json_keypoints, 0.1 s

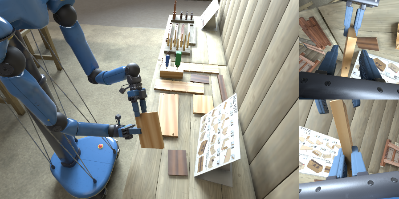R 522 -108 172, 84 -22 50, -47 -77 43, 15. L 516 -59 253, 28 -60 -75, 47 77 -44, 46. Base. Camera 676 -706 993, -12 71 -69, 99 17 -1
{"right": {"points": [421.5, -81.4, 111.3, 530.0, -94.7, 163.9, 513.5, -122.0, 179.2]}, "left": {"points": [482.3, 12.8, 342.8, 531.8, -33.3, 238.3, 500.9, -84.3, 267.1]}, "base": [0.0, 0.0, 0.000]}

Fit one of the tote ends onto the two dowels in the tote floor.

{"right": {"points": [422.0, -81.5, 111.5, 526.7, -100.7, 167.9, 517.3, -116.1, 176.5]}, "left": {"points": [491.3, -4.4, 321.4, 541.0, -50.5, 217.0, 510.1, -101.5, 245.8]}, "base": [-0.1, 0.0, 0.000]}
